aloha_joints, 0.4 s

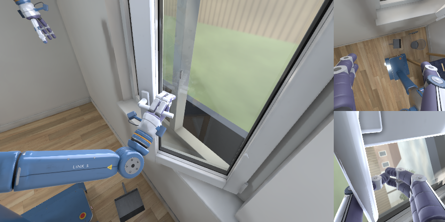R joints 141 46 72 -73 60 40, 747 -478 1427, 86 30 41, -35 -22 91, 0, tips 0 -8 138, 12 0 140, -12 0 140. L joints 172 8 68 3 -91 72, 529 247 1481, 20 -17 -96, -29 -95 11, 126, tips 0 75 145, 12 -74 147, -12 -74 147. Torso joints 840. Camera 479 -780 1701, 50 58 -64, 78 -63 3
[3.000, 0.134, 1.194, 0.049, -1.585, 1.256, 1.00, 0.000, 0.075, 0.145, 0.012, -0.074, 0.147, -0.012, -0.074, 0.147, 2.465, 0.802, 1.260, -1.279, 1.046, 0.698, 0.00, 0.000, -0.008, 0.138, 0.012, 0.000, 0.140, -0.012, 0.000, 0.140, 0.840]

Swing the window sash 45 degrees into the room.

[2.995, 0.135, 1.192, 0.048, -1.587, 1.256, 1.00, 0.000, 0.075, 0.145, 0.012, -0.074, 0.147, -0.012, -0.074, 0.147, 2.463, 0.952, 1.044, -1.695, 1.254, 1.078, 0.12, 0.000, -0.021, 0.144, 0.012, 0.013, 0.146, -0.012, 0.013, 0.146, 0.840]
